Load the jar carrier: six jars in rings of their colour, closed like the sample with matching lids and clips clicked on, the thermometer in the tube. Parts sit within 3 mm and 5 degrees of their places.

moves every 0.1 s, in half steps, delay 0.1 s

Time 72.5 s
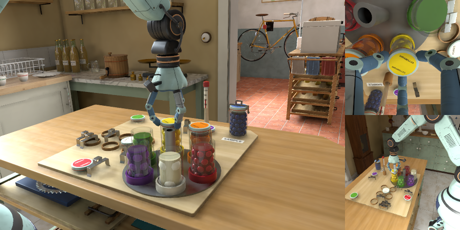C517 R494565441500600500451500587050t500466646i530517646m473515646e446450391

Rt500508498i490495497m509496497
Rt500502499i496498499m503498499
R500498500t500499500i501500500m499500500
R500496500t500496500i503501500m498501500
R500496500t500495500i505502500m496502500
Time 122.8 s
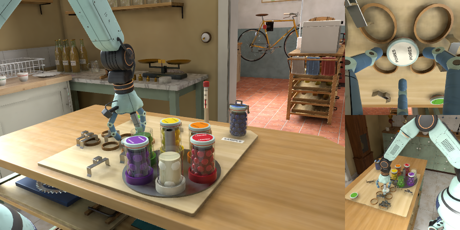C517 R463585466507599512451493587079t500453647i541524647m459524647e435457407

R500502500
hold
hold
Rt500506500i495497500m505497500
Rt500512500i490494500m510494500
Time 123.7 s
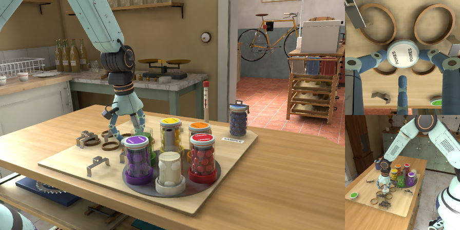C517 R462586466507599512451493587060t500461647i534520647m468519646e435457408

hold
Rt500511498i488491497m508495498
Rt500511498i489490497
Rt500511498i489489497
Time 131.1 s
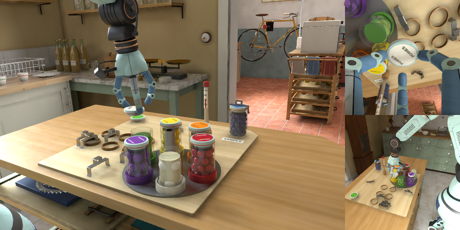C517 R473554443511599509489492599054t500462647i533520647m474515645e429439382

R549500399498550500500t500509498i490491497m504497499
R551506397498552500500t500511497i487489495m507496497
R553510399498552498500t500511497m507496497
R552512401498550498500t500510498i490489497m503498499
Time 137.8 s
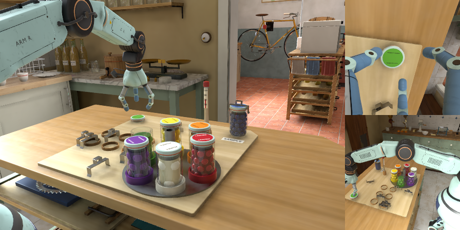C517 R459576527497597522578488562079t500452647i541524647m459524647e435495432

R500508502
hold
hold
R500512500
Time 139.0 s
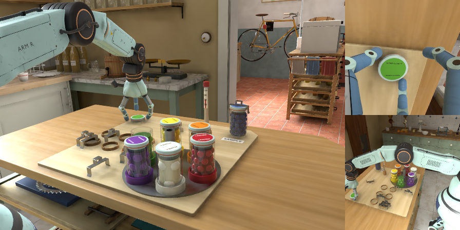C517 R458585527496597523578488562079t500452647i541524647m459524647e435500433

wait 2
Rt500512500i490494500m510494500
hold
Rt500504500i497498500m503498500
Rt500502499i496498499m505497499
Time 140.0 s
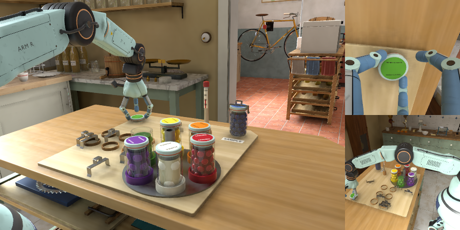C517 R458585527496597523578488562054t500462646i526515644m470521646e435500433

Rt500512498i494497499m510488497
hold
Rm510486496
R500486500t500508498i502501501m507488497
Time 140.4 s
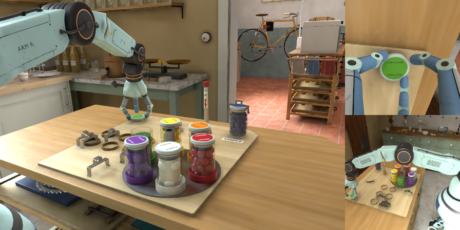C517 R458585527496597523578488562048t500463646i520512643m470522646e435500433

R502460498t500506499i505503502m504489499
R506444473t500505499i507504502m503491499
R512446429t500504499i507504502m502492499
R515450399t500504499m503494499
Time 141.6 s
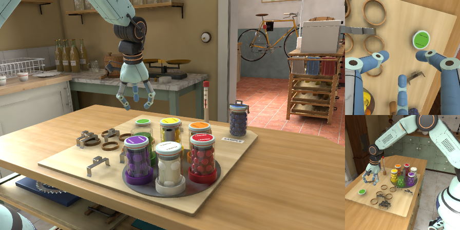C517 R464564488496597524578488562054t500465647i530518647m469517647e436457407

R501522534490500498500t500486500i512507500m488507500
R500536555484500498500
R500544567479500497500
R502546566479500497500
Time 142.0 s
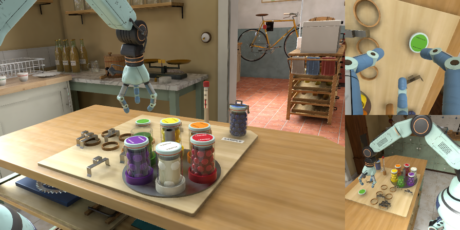C517 R465569495497599517578492562076t500453647i539523647m460523647e437465415

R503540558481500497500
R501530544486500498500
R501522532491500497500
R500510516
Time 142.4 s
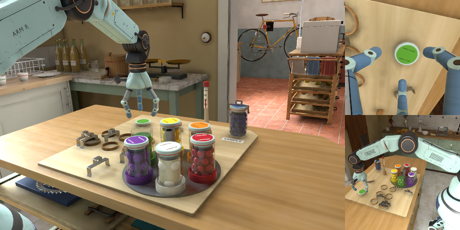C517 R465578507499600501578500563081t500451647i542524647m458524647e437488429

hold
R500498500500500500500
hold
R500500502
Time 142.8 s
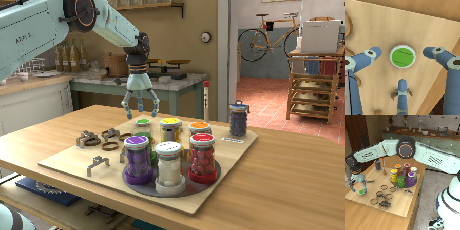C517 R465579509500600500578500563081t500451647i542524646m458524647e437493430

hold
R502502500t500505500i496497500m504498500
R502512500
R502524500t500505500i496497500m504498500
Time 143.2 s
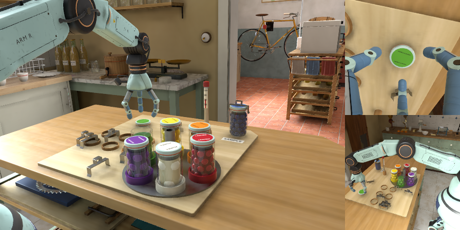C517 R465579509500600500578500563081t500451647i542524647m458524647e437493431

R502526500t500505500i496498500m504498500
R502524500502500500500t500505500i496498500m504498500
R500518500t500505500i496498500m504498500
R500514500t500505500i496498500m504497500
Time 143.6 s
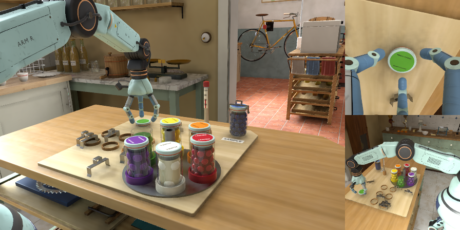C517 R466584509500600500578500563069t500458647i537521647m463522647e438495431

R500510500t500505500i496498500m504497500
R500506500t500505500i496498500m504497500
R500502500t500505500i496498500m505498500
Rt500505500i496498500m505498500
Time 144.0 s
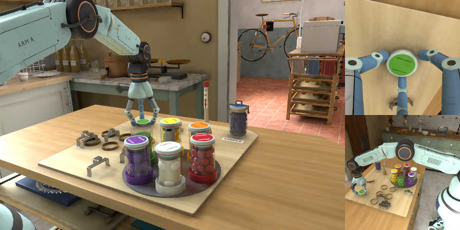C517 R466587509500600501578500563058t500464647i532519647m467519647e438496431

Rt500501500i496497500m505498500
Ri496497500m499500500
Rt500503499i497498499m503497499
Rt500508498i493497498m508495498
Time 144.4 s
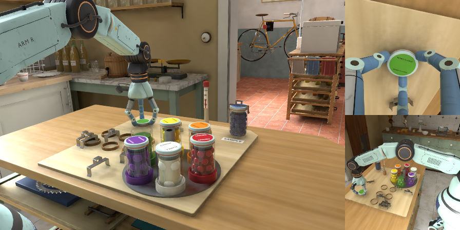C517 R466587509500600501578500563053t500466647i529516647m470518647e438496431

Rt500512497i489494496m514492496
Rt500512496i488493495m514492495
R500496500i488493496
R500474498
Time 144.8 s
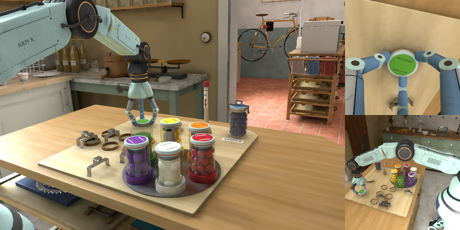C517 R466587509500600500578500563050t500468647i528516646m471518647e438496431

R502448490
R505440455
R509444414
R510448391
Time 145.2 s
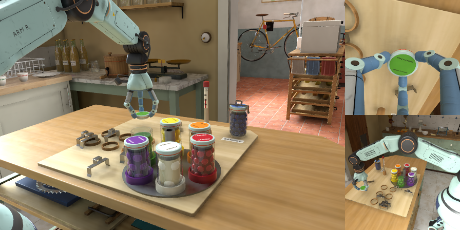C517 R466577502500600501578499563049t500468646i528516646m471518646e438486428

R513452383498500500500
R512454381
R512454379
R514456377
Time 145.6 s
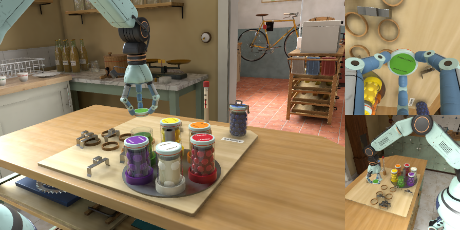C517 R469566476500600501577499563049t500468646i528517646m471518646e437461411

R514460377t500510497m511491496
R512464377
R512468379
R513482389
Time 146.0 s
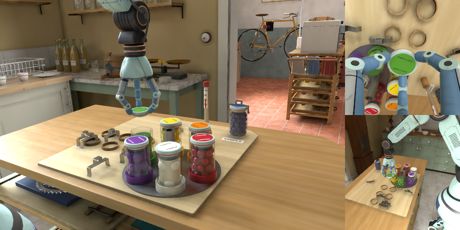C517 R471558449500600501577499563049t500468646i528517646m471517646e434445392

R512496403
R508514434
R505524467
R502518488
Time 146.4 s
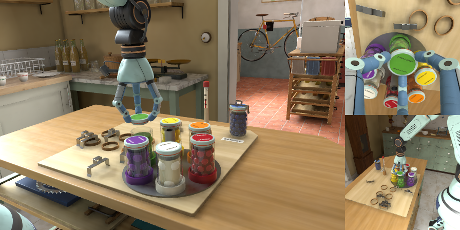C517 R473559431500600501578500563049t500468646i528517646m471517646e432439380

hold
R500500498
hold
Ri489492496
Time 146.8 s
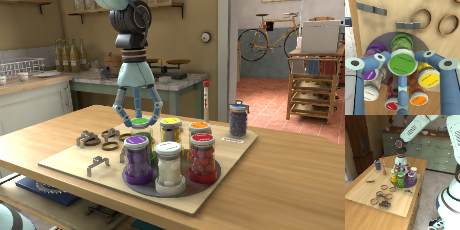C517 R473560430500600500578500563049t500468646i528517646m471517646e433439380

R502502498
R503506495
R503508495
R502508500
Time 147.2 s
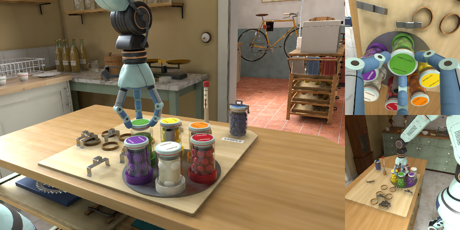C517 R474561429500600500577500563049t500468646i528516646m471517646e433439380

R500508500
R500508500
R500506500
R500506500
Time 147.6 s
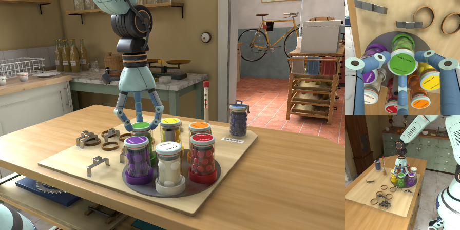C517 R474563429500600500578500563049t500468646i528516646m471517646e434440381

R500508500
R500508500
R500506500
hold
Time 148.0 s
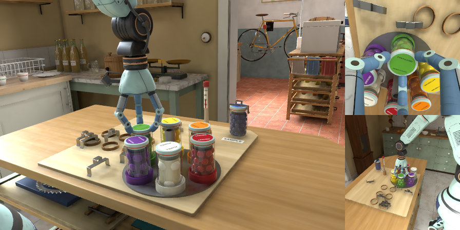C517 R474564429500600500578500563049t500468646i528516646m471517646e435440382

R500502500
hold
Rt500508498i492493497m509493497
Rt500503499i497498499m503498499
R500500500t500499500i501501500m499501500
Rt500497500i503502500m497502500
R500500500t500495500i504502500m496502500
Rt500492500i507503500m493503500
R500498500i505503500m496502500
Rt500496500i503502500m498501500
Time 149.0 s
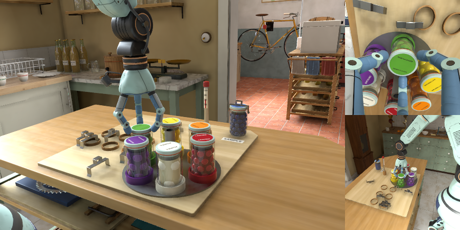C517 R474564429500600500578500563060t500463646i532519646m467520646e435440382

R500498500t500499500
hold
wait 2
R500478500t500511500i490494500m510494500
R498454498t500512500
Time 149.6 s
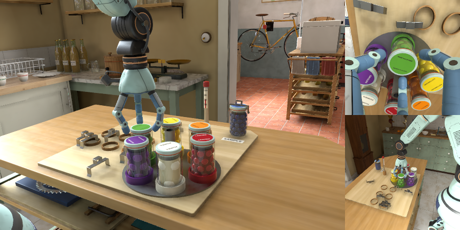C517 R474564429500600500578500563066t500459646i535521646m464521646e434440382

R481440493500504500500t500512500i490494500m510494500
R461444486500510500500t500501500i498498500m502498500
R436474477500516500500t500505499i494496498m507496498
R415510470498520500500t500501500i499499500m501499500
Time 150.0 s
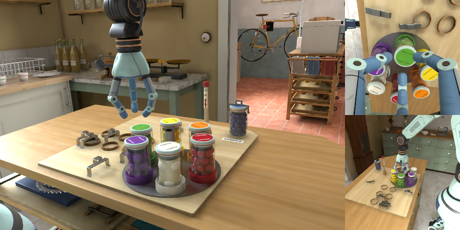C517 R470552428500600501580499560043t500471646i525515647m474515647e428435374

R417540470498520502500t500505499i494497498m506497498
R427560475500516502500t500502501i499500501m501500501
R453572483500512502500t500503499i497498499m503498499
R474572490t500499500i502501501m498501501
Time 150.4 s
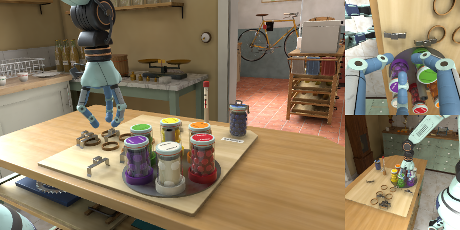C517 R452560421500600500588500548034t500474646i522512645m478513645e422433371

R487560496500502500500t500500501i501500501m499500501
R496540499500502500500t500499501
R498522498
hold
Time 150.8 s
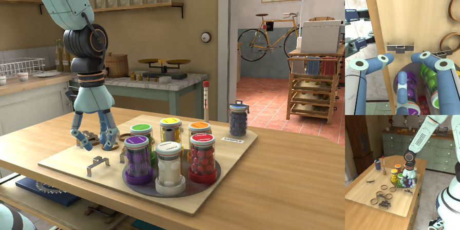C517 R449573420500600500589500545036t500474647i523513647m477513647e426437380

hold
hold
R496512501
R492526499502500500500
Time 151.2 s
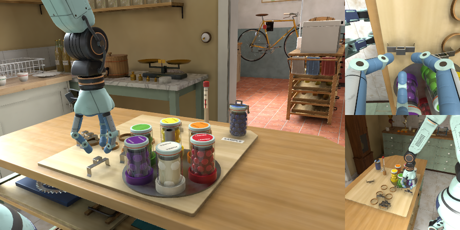C517 R448574420500600500589500545036t500474647i523513647m477513647e426437380

R492530499
R494526499
R498520498
R500514500
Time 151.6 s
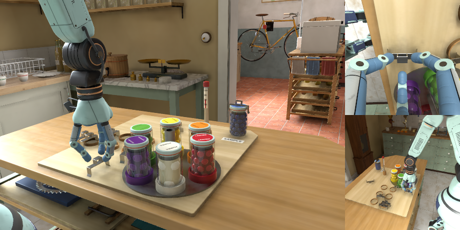C517 R447580420500600500589500545036t500474647i523513647m477513647e428440385

R500510500
R500506500
hold
hold
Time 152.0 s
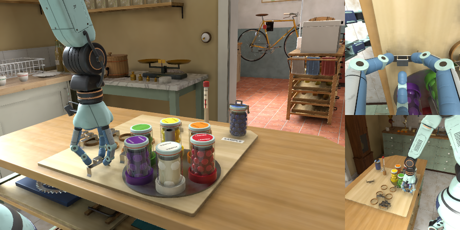C517 R447582420500600501589500545036t500474647i523513647m477513647e429441387

Rt500506500i494497500m506497500
Rt500512500i489494500m511494500
Rt500506499i496498499m504498499
Rt500505498i493496497m507496497
Rt500507496i490494494m509495495
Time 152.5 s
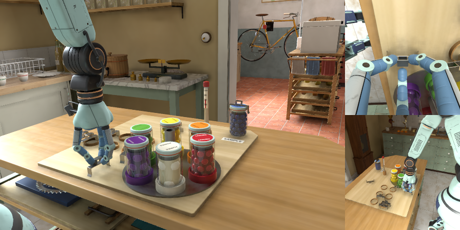C517 R447582420500600501589500545022t500481647i517510647m484509647e429441387

Rt500509496i488492494m511494495
hold
Rt500509496i492490495
Rt500507497i494491496m502499499
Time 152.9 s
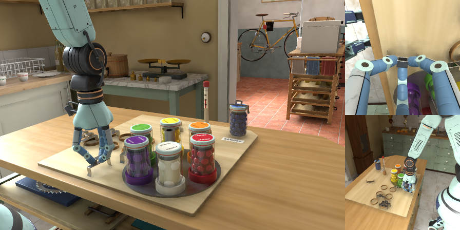C517 R447582420500600501589500545014t500482646i513511645m491505643e429441387

Rt500506498i496492497m501500500
hold
R500498500i496492497
R500490500
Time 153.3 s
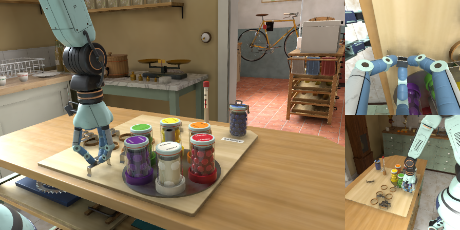C517 R447581420500600501589500545015t500482646i514510646m491505644e429441387

R500478500
R500460500
R500444500
R500426500t500507497i495491497m501498499
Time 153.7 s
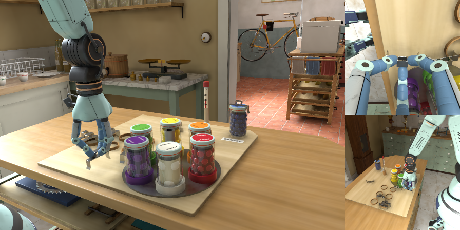C517 R447575420500600501589500545015t500482646i515510646m491506644e427438382

R504412499500502500500
R521404495500514500500t500508496i494490496m502498498
R543410489498530500500t500509496i492490495m503498498
R563434488498542500500i491490494m504498498
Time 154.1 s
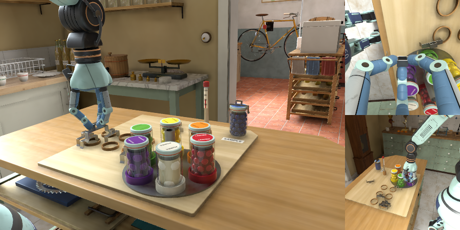C517 R450555419500600501592499538014t500482646i516509646m491504643e419432368

R573464487500548500500t500509496i491489494
R578482484500552500500
R578490484498554500500
R576496482498554500500
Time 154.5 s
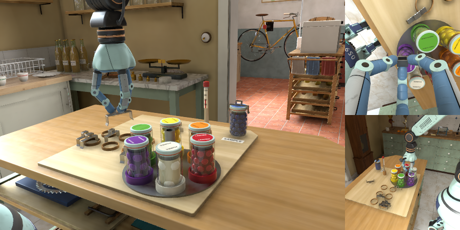C517 R466548416500600501600500502014t500482646i516509646m492504643e420431364

R577500484500552498500
R577504484500552498500
R576506482500552498500
R574508483500550498500
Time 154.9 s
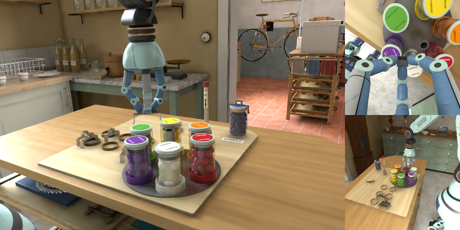C517 R483548412499600500592501462014t500482646i516509646m492504643e428434367

R574508483500550500500i491489494m502499499
R575508485498552500500
R571510485498550498500
R563512486500542498500
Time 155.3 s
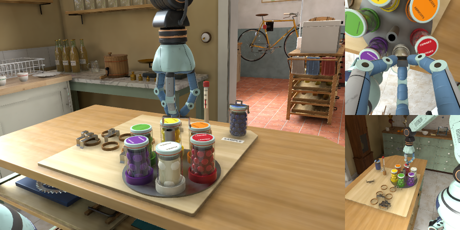C517 R499549408499600500571500429014t500482646i516509646m492504643e438437371

R551512488500534498500
R539514490500526498500
R525516494500518500500
R512510498500510500500
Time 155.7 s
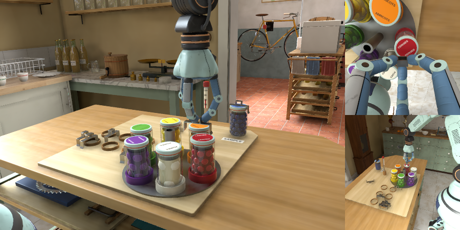C517 R510552406500600500552500414014t500482646i516509646m492504643e446441372

R504502499
hold
hold
R500500500502500498500
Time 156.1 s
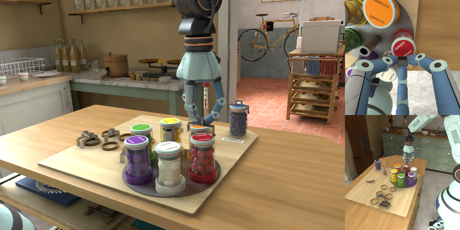C517 R511553406500600500549500413014t500482646i516509646m492504643e447442373

R504504501503500495500
R507506503505500495500m501499499
R502508502506500497500
R500510500
